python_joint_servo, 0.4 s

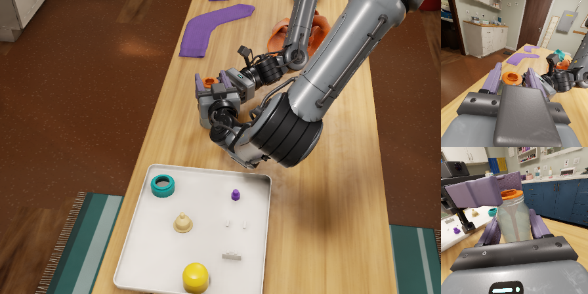R joints 22 25 -99 73 53 15 -134, 402 14 85, 70 71 0, 71 -70 0, 58. L joints 40 39 -108 87 36 28 51, 394 10 149, 34 -94 0, -94 -34 0, 54. Torso joints 687. Camera 235 1058 947, 9 -71 -70, -99 -13 0
right.servo_j([0.377, 0.439, -1.732, 1.274, 0.917, 0.256, -2.340])
right.gripper.move(0.058)
left.servo_j([0.690, 0.689, -1.890, 1.518, 0.629, 0.486, 0.886])
left.gripper.move(0.054)
torso.move(0.687)

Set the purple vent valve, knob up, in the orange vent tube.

right.servo_j([0.377, 0.441, -1.733, 1.276, 0.916, 0.255, -2.340])
right.gripper.move(0.052)
left.servo_j([0.812, 0.885, -1.964, 1.773, 0.469, 0.305, 0.818])
